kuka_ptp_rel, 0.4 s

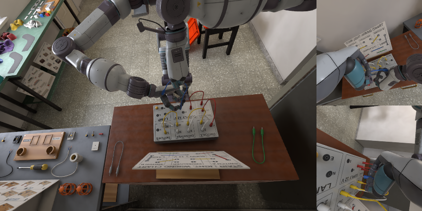R joints 102 52 -91 112 124 -32 -124, 671 0 135, 61 57 -55, -71 70 -5, 0, tips 24 42 133, 28 67 136, 9 54 83. L joints 127 29 -84 108 81 -97 88, 657 -25 336, -25 -5 -97, -95 -17 25, 0, tips 24 -49 134, 28 -65 136, 9 -56 79. Torso joints 463. Base. Camera 1030 -27 799, -49 -12 -86, 3 99 -16

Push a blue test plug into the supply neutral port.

R: GRIP(0.6)
R: SET_thumb({thumb_x -0.2, thumb_y -3.2, thumb_z 1.2})
R: SET_index({index_x -0.8, index_y 4.1, index_z 0.4})
R: SET_middle({middle_x 0.0, middle_y 0.0, middle_z 1.2})
